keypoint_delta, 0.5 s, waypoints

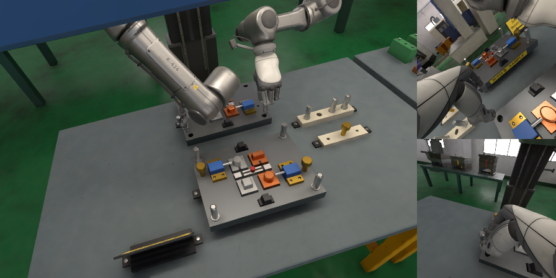R -145 539 575, -45 89 -11, -25 -1 97, 3, tips 16 36 134, 17 61 135, 7 49 67, -11 47 60. L 113 533 616, 0 100 0, -14 0 99, 28, tips 14 -20 134, 17 -82 136, 7 -47 80, -10 -43 71. Base. Camera 643, -8 74 67, 99 11 0

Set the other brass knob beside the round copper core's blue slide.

R549524511445460490447460482t504532486i506469484m500499500r500499500 L620500460493500503507500497t500501500m500499500r500500500 B500500500
